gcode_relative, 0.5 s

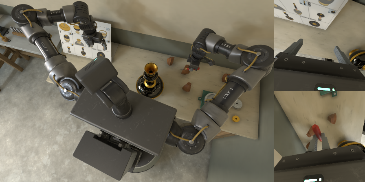R 530 -197 187, 1 -3 -100, -100 -8 0, 15. L 417 414 232, 0 0 -100, 17 -99 0, 106. Base. Camera -46 -128 1098, 30 19 -93, 41 -91 -5

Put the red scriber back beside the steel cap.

T1 G91 G1 X6.0 Y-79.2 Z-8.9 A1.0 B0.1 C-41.2 S0.0
